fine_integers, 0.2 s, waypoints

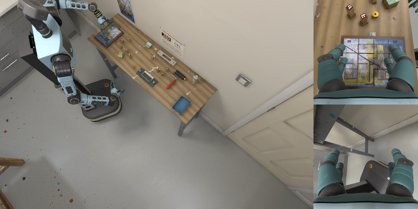R 301 -174 692, 33 77 -54, 36 -63 -69, 112, tips 19 -66 131, 19 66 131, -19 66 131, -19 -66 131. L 412 290 892, 29 -56 -78, -89 -46 0, 95, tips 19 58 132, 19 -53 132, -19 -55 132, -19 56 132. Base. Camera 468 -1014 2324, 6 32 -95, 94 -34 -5
30084,-17410,69160,-21862,-2324,-5898,11170,1859,-6591,13113,1857,6579,13118,-1857,6580,13117,-1857,-6578,13118,41190,29032,89215,22832,-13881,8082,9527,1858,5802,13182,1857,-5345,13237,-1857,-5541,13197,-1857,5552,13199,0,0,0

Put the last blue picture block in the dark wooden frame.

30079,-17436,69160,-21848,-2311,-5869,11170,1859,-6583,13116,1857,6567,13122,-1857,6567,13122,-1857,-6567,13122,40957,29097,93368,22796,-13846,8094,11162,1858,6603,13096,1857,-6570,13098,-1857,-6620,13087,-1857,6548,13121,-29,52,-1
